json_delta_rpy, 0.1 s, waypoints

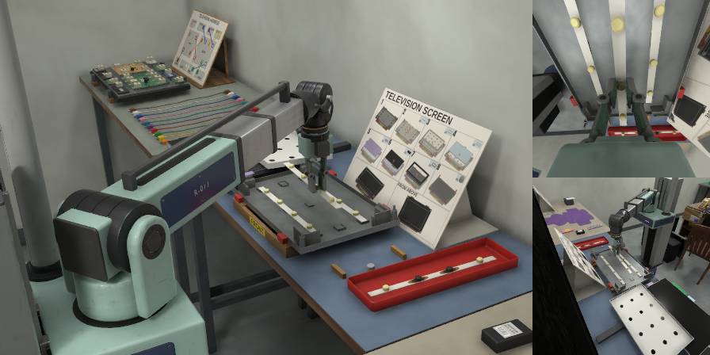R 630 379 910, 0 0 -100, 100 -7 0, 15. Base. Camera -118 -1017 1632, 37 84 -40, 90 -43 -6

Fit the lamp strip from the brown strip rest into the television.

{"arm": {"position": {"x": 2.8, "y": 9.1, "z": -45.4}, "rotation": {"roll": 0.5, "pitch": 0.2, "yaw": 3.4}, "grip": 0.00}, "base": {"forward": 0.0, "left": 0.6, "turn_left": 0.0}}
